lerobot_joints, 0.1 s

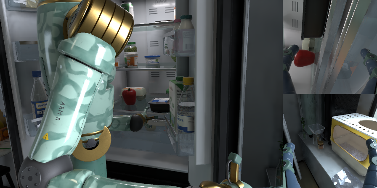R joints -30 0 41 113 105 -47 -5, 263 -318 286, 99 15 -7, 16 -98 12, 83, tips 0 -50 96, 0 49 97. L joints -15 11 -4 98 -75 -49 103, 343 321 221, 71 69 -16, 1 -24 -97, 75, tips 0 43 97, 0 -43 97. Torso joints 740. Camera -85 -578 535, 39 90 -20, 91 -41 -4
{"right_j1.pos": -30.4, "right_j2.pos": -0.2, "right_j3.pos": 41.4, "right_j4.pos": 112.7, "right_j5.pos": 105.0, "right_j6.pos": -46.6, "right_j7.pos": -4.6, "right_grip.pos": 100, "right_thumb_x.pos": 0.0, "right_thumb_y.pos": -49.5, "right_thumb_z.pos": 96.4, "right_index_x.pos": 0.0, "right_index_y.pos": 49.0, "right_index_z.pos": 96.9, "left_j1.pos": -15.0, "left_j2.pos": 11.3, "left_j3.pos": -3.6, "left_j4.pos": 98.0, "left_j5.pos": -74.5, "left_j6.pos": -49.0, "left_j7.pos": 102.7, "left_grip.pos": 90, "left_thumb_x.pos": 0.0, "left_thumb_y.pos": 43.4, "left_thumb_z.pos": 96.6, "left_index_x.pos": 0.0, "left_index_y.pos": -42.7, "left_index_z.pos": 97.1, "t1.pos": 740.0}

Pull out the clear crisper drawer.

{"right_j1.pos": -30.4, "right_j2.pos": -0.2, "right_j3.pos": 41.4, "right_j4.pos": 112.7, "right_j5.pos": 105.0, "right_j6.pos": -46.6, "right_j7.pos": -4.7, "right_grip.pos": 100, "right_thumb_x.pos": 0.0, "right_thumb_y.pos": -49.5, "right_thumb_z.pos": 96.5, "right_index_x.pos": 0.0, "right_index_y.pos": 49.0, "right_index_z.pos": 96.9, "left_j1.pos": -14.3, "left_j2.pos": 14.7, "left_j3.pos": -4.0, "left_j4.pos": 91.6, "left_j5.pos": -71.4, "left_j6.pos": -44.5, "left_j7.pos": 98.7, "left_grip.pos": 90, "left_thumb_x.pos": 0.0, "left_thumb_y.pos": 43.4, "left_thumb_z.pos": 96.6, "left_index_x.pos": 0.0, "left_index_y.pos": -42.9, "left_index_z.pos": 97.1, "t1.pos": 740.0}
